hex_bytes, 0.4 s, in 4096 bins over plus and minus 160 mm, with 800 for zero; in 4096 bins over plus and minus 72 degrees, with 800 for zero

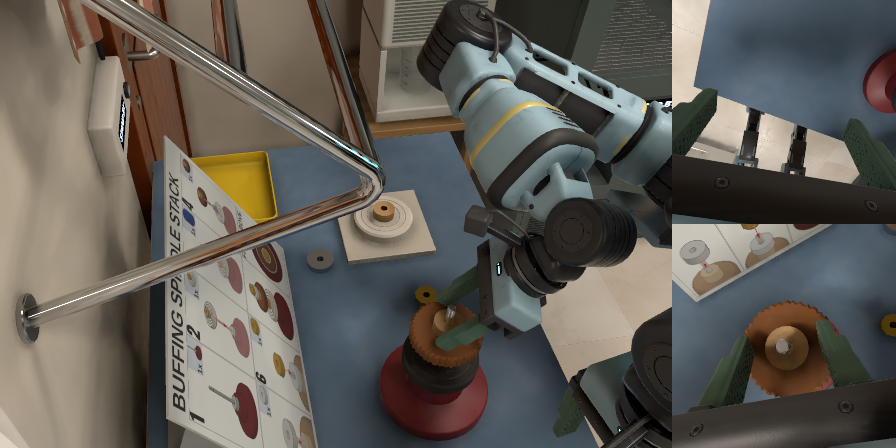R 147 655 472, -57 82 7, 11 -1 99, 56. L 239 552 226, 0 100 0, -34 0 94, 110. Base. Camera 828, 1 72 69, 100 -2 0

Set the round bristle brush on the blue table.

7DC8038248008008007E6800800800800800800000800800800
